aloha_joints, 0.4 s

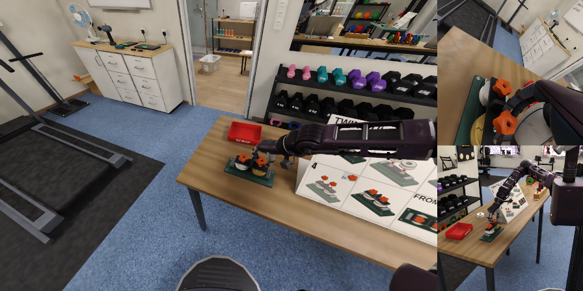R joints 118 51 -137 118 -102 25 -154, 469 -134 92, 0 0 -100, 70 72 0, 28, tips 13 19 104, 20 59 105, 5 60 105, -8 34 49, -18 34 44. Torso joints 655. Base. Camera 131 3 526, 68 5 -73, 7 -100 0
[2.061, 0.891, -2.394, 2.054, -1.788, 0.438, -2.692, 0.35, 0.013, 0.019, 0.104, 0.020, 0.059, 0.105, 0.005, 0.060, 0.105, -0.008, 0.034, 0.049, -0.018, 0.034, 0.044, 0.655, 0.000, 0.000, 0.000]

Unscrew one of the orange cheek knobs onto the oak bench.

[2.055, 0.909, -2.336, 2.061, -1.804, 0.510, -2.643, 0.17, 0.014, 0.034, 0.101, 0.019, 0.051, 0.104, 0.005, 0.054, 0.103, -0.008, 0.034, 0.048, -0.018, 0.035, 0.043, 0.654, 0.000, 0.000, 0.000]
